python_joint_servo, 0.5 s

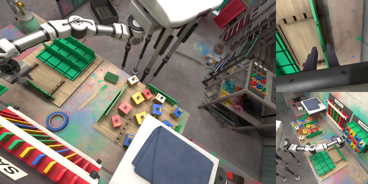R joints 25 105 -95 40 -76 98 -96, 923 -47 1019, 0 0 -100, 92 38 0, 23. Torso joints 614. Base. Camera 748 466 1753, -38 -16 -91, -78 59 22
arm.servo_j([0.429, 1.831, -1.663, 0.704, -1.331, 1.707, -1.684])
arm.gripper.move(0.023)
torso.move(0.614)
base.move(0.000, 0.000, 0.000)

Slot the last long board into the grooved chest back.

arm.servo_j([0.471, 1.776, -1.678, 0.796, -1.353, 1.630, -1.651])
arm.gripper.move(0.000)
